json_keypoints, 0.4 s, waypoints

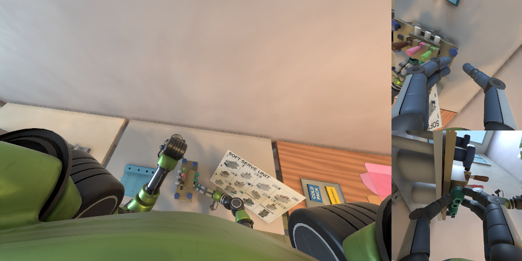R 208 9 119, 25 97 6, -27 1 96, 15, tips 0 -17 144, 12 18 146, -12 14 145. L 352 148 270, 1 0 -100, 94 34 1, 22, tips 0 20 146, 12 -19 146, -12 -19 147. Base. Camera 97 11 975, 50 8 -86, 16 -99 0
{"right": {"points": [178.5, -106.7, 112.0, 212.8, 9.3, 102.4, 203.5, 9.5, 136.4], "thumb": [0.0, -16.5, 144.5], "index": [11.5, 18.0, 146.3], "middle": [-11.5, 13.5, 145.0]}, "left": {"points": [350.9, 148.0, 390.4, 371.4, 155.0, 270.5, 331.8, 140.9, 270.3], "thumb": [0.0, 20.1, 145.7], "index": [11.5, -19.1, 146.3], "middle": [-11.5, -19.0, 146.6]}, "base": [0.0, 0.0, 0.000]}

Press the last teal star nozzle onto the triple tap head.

{"right": {"points": [178.3, -91.1, 112.4, 210.9, 24.8, 109.9, 205.4, 24.9, 130.3], "thumb": [0.0, 0.6, 137.4], "index": [11.5, -0.8, 138.5], "middle": [-11.5, 2.2, 140.2]}, "left": {"points": [350.2, 148.2, 390.6, 370.9, 154.7, 270.7, 331.2, 140.6, 270.5], "index": [11.5, -19.2, 146.3], "middle": [-11.5, -19.1, 146.5]}, "base": [0.0, 0.1, 0.000]}
